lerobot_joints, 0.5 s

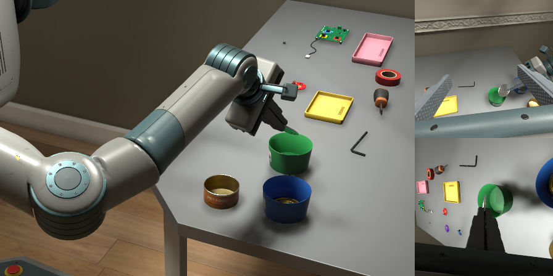R joints 72 -2 -70 83 -108 63 86, 602 296 120, 9 69 -72, -10 -71 -69, 1. L joints 82 105 -49 143 81 -56 -130, 471 434 368, 88 -13 -46, -7 -99 14, 128. Torso joints 576. Camera 1007 -799 798, -39 76 -52, 89 46 1
{"right_j1.pos": 72.3, "right_j2.pos": -1.5, "right_j3.pos": -70.2, "right_j4.pos": 83.2, "right_j5.pos": -107.8, "right_j6.pos": 62.9, "right_j7.pos": 86.2, "right_grip.pos": 1, "left_j1.pos": 81.9, "left_j2.pos": 104.6, "left_j3.pos": -49.4, "left_j4.pos": 142.5, "left_j5.pos": 80.6, "left_j6.pos": -56.0, "left_j7.pos": -130.1, "left_grip.pos": 100, "t1.pos": 575.7}

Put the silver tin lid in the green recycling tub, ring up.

{"right_j1.pos": 72.5, "right_j2.pos": -4.9, "right_j3.pos": -71.3, "right_j4.pos": 77.5, "right_j5.pos": -107.8, "right_j6.pos": 62.7, "right_j7.pos": 83.9, "right_grip.pos": 0, "left_j1.pos": 81.9, "left_j2.pos": 104.6, "left_j3.pos": -49.5, "left_j4.pos": 142.5, "left_j5.pos": 80.7, "left_j6.pos": -55.9, "left_j7.pos": -130.1, "left_grip.pos": 100, "t1.pos": 575.7}
